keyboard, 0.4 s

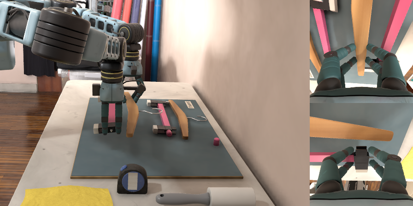R -101 401 999, 1 100 2, 10 2 -99, 31, tips 19 -24 131, 19 23 131, -19 28 131, -19 -28 131. L -69 393 1247, 0 100 -4, -98 0 -21, 21, tips 19 18 131, 19 -19 131, -19 -17 130, -19 16 131. Base. Camera 491, 2 31 95, 100 -5 0

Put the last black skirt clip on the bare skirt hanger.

R> a1 r5 z10 thumb 0 2 0 index 0 -2 0 middle 0 -5 0 ring 0 1 0 L> x15
